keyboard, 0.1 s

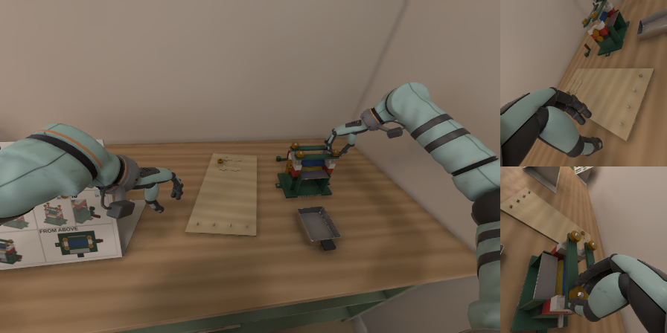R 295 299 461, 0 100 0, -89 0 45, 15, tips 14 25 104, 20 52 105, 5 54 105. L -175 313 250, 0 100 0, -44 0 -90, 30, tips 12 -18 105, 20 -61 105, 5 -61 105. Base. Camera 475, 3 63 78, 100 -4 0

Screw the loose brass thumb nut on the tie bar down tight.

R> w1 e10 x15 L> x1
